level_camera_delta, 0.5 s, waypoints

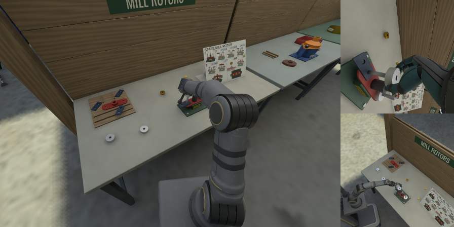R 110 519 629, 53 79 31, -50 0 87, 42, tips 12 12 104, 18 67 105, 3 66 106. Base. Head -6 49. Camera 671, 0 75 66, 100 0 0

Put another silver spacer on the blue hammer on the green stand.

R500513500500500500486t503536488i499476495m500486497 E499500
